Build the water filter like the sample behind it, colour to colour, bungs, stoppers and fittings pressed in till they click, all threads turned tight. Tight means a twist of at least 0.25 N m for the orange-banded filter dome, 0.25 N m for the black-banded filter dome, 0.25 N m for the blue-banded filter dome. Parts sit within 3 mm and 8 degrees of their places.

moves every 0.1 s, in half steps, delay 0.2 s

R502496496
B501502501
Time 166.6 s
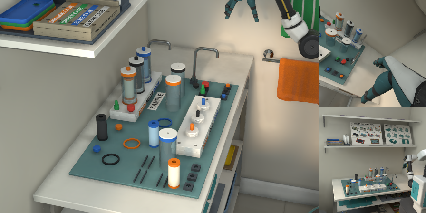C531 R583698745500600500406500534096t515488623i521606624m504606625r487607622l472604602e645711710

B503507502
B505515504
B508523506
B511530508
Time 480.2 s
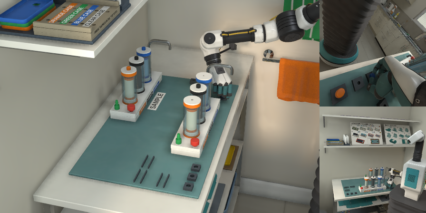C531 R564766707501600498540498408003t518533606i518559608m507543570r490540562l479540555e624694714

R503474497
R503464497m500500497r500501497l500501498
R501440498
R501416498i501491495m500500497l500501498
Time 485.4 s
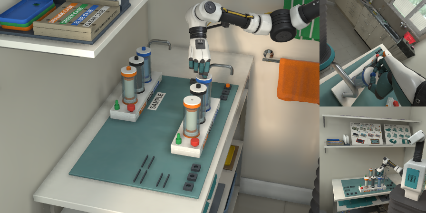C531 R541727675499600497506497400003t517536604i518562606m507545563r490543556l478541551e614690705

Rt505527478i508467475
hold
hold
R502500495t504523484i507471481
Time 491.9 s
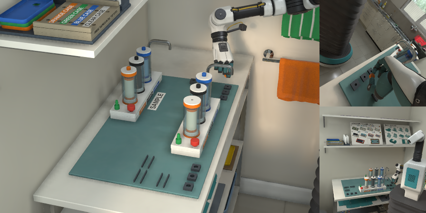C531 R566748720500600498515498401003t518533606i519559609m507544564r490541557l479541552e635678737

R475402434500516500500r499501499
R475404434500516500500
R474410431500518500500
R469418423497520501500
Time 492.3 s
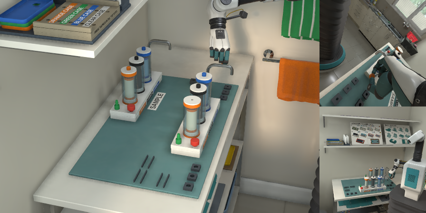C531 R561727706500600499503499400004t518533606i519559609m507545563r490542556l478541551e633664743

R465438412497522501500
R461460401498526499500
R457482395500528500500
R454496392500528500500
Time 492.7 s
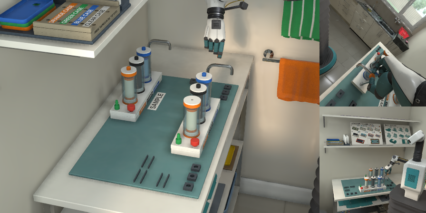C531 R554715689500600497488498401004t518533606i519559609m507545563r490542556l478541551e629671737

R453504389500528500500
R455506390500528500500
R457506391501528503500
R457506391501528503500
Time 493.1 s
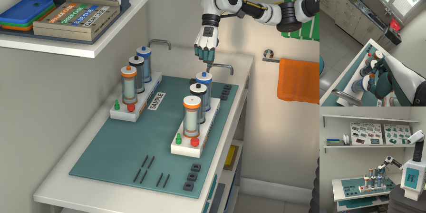C531 R544715668500600497469497405004t518533606i519559609m507545563r490542556l478541551e621692713

R458510393502528501500
R459514396502526501500
R461518401502524501500
R465520412501522503500
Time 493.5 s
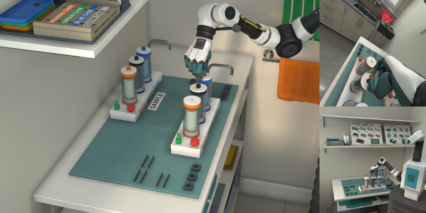C531 R536717649500600497453498412004t518533606i519559609m507545563r490542556l478541551e617699692

R474518436501518503500
R485512460501512503500
R494504484
R500500496
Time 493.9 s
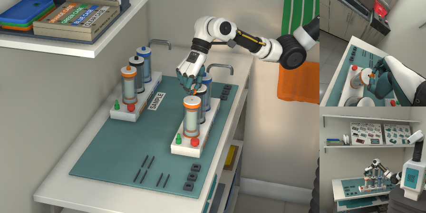C531 R529721632499600498441498419004t518533606i519559609m507545563r490542556l478541551e615700668

hold
R503498499
hold
R503498499
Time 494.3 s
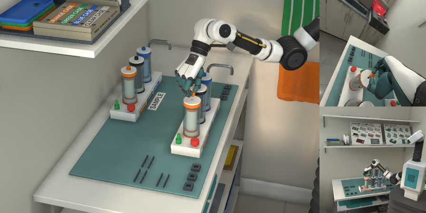C531 R528722631499600498441498420004t518533606i519559609m507545563r490542556l478541551e615700667

R501500498
R501504498
R503508499
R503510499
R503510499
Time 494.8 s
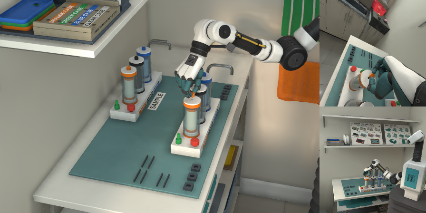C531 R528722631499600498441498420004t518533606i519559609m507545563r490542556l478541551e615700667

R503508499
R503506499
R503504499
hold
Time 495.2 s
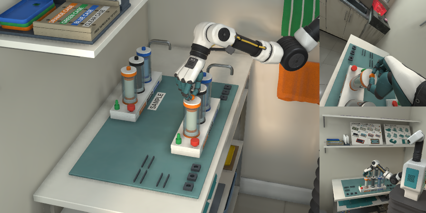C531 R528725631499600498441498420004t518533606i519559609m507545563r490542556l478541551e615701667

hold
hold
R503500499t503515492i503484489m500500501r500500501l500500501
R503504499t504525484i505476480m500500502
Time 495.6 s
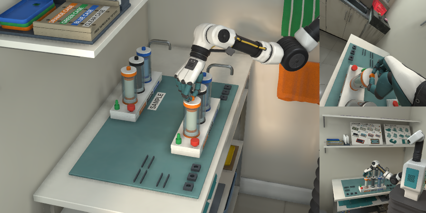C531 R528726631499600498441498420004t518533606i519559609m507545563r490542556l478541551e616701667

R504508500t505531477i507471473m500500501
R504512500r500501500
R504516500t504531477i508470473m500500499r500501499l501500499
R504520500
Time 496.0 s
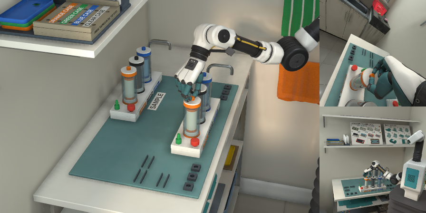C531 R528726632498600498441497420003t519534606i518559608m507545564r490542557l478542552e616701667

R504524500t504530478m500500499
R504526500
R503530499t504530478i508469475
R503534499
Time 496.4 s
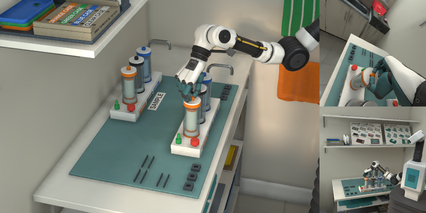C531 R528726632497600498441497420003t519535605i518561608m507545563r490543556l478542551e616701668

R504538500
R504542500
R497500497501500498500
R498500495
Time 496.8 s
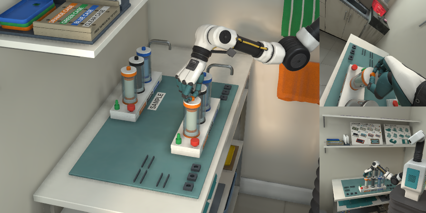C531 R528727632497600497441496420003t519536604i518562606m507545563r490543556l478542551e616701668

hold
hold
hold
hold
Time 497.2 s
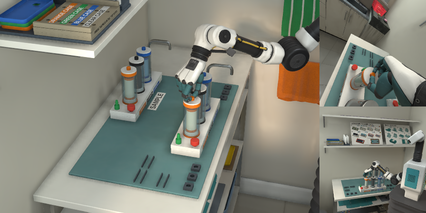C531 R528727632497600497441496419002t519536605i518562607m507545563r490543556l478542551e616701668

R502500496502500496500t502520487i505476486
R503500497t500505498i501494498
R503498499t500498500i500501500
R504496500t500496500i499505499
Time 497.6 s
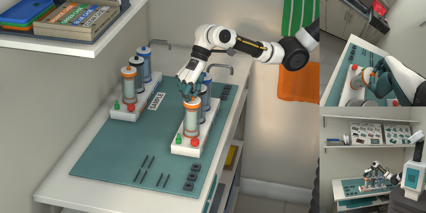C531 R528726632499600498441497419002t519536606i518561608m507545563r490543556l478542551e616701668

R504482500t500493500i499508500m500500501r500500501l500500501
R505466498t498480502i497519502m500499505r500499502l500499503
R515444496t497483502i498513500m500498507r500498506
R533430491t497488502m500498508r500499504l501498506
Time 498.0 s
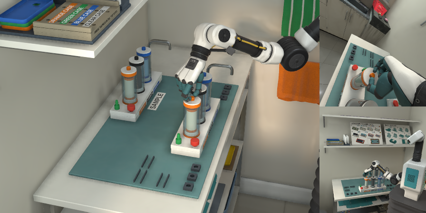C531 R529724632499600498441498419015t518527606i517570608m507545564r490542557l478541552e615701668

R562428479t499496500m499500506l500499504
R586440470503500499500r500498503l500500503
R598458467t500500499m500501502r500498503l500500502
R593472469503500497500r500499503
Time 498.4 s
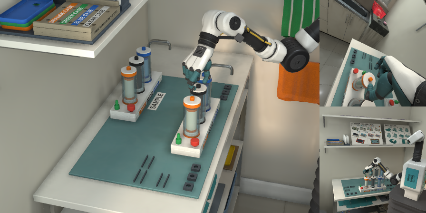C531 R539711629499600498441498419031t516515608i516578607m506543573r490541562l478540557e619703665

R574486476m500500501r500500502
R547494484l501500501
R524498491r500501502
hold
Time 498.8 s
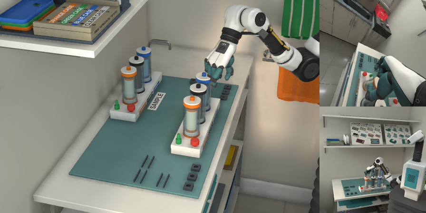C531 R553708624499600500441499420030t516516607i516578607m506544574r490540565l478540559e627707658

hold
hold
hold
hold
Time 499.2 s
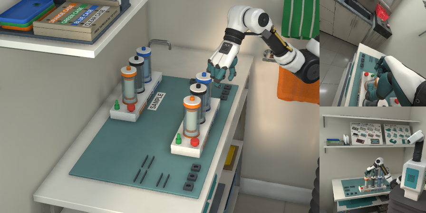C531 R554708624500600500441500419030t516516607i516578607m506544574r490540566l479540559e627708657

hold
hold
hold
hold
